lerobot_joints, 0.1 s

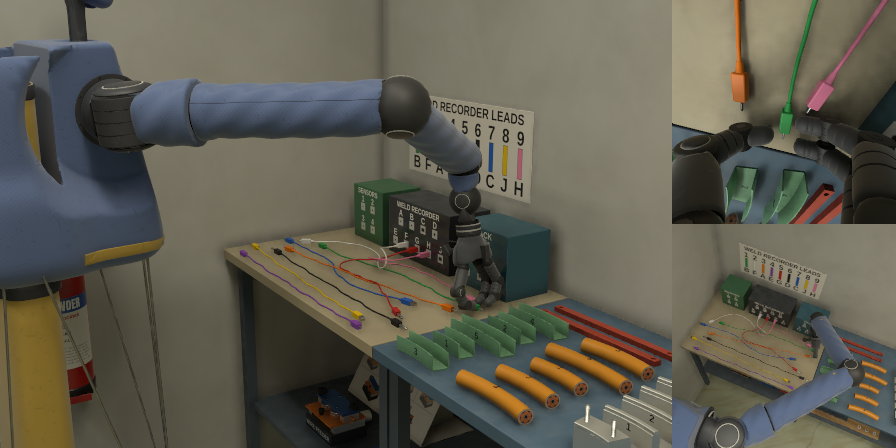R joints 96 48 -120 86 -72 -4 118, 816 -504 10, 1 -20 -98, 99 17 -2, 24, tips 0 -24 159, 15 22 160, -15 23 161. Torso joints 767. Base. Camera -503 -1916 739, 52 81 -26, 84 -55 -2
{"j1.pos": 96.5, "j2.pos": 47.7, "j3.pos": -119.7, "j4.pos": 85.9, "j5.pos": -72.0, "j6.pos": -3.8, "j7.pos": 118.4, "grip.pos": 16, "thumb_x.pos": 0.0, "thumb_y.pos": -23.5, "thumb_z.pos": 158.9, "index_x.pos": 15.2, "index_y.pos": 22.2, "index_z.pos": 160.2, "middle_x.pos": -15.2, "middle_y.pos": 22.9, "middle_z.pos": 160.6, "t1.pos": 767.2, "forward.pos": 0.0, "left.pos": 0.0, "turn_left.pos": 0.0}

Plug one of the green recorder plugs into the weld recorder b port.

{"j1.pos": 96.1, "j2.pos": 47.1, "j3.pos": -119.2, "j4.pos": 86.6, "j5.pos": -72.2, "j6.pos": -4.3, "j7.pos": 119.7, "grip.pos": 16, "thumb_x.pos": 0.0, "thumb_y.pos": -23.5, "thumb_z.pos": 158.9, "index_x.pos": 15.2, "index_y.pos": 22.3, "index_z.pos": 160.5, "middle_x.pos": -15.2, "middle_y.pos": 22.7, "middle_z.pos": 160.4, "t1.pos": 767.5, "forward.pos": 0.0, "left.pos": 0.1, "turn_left.pos": 0.0}
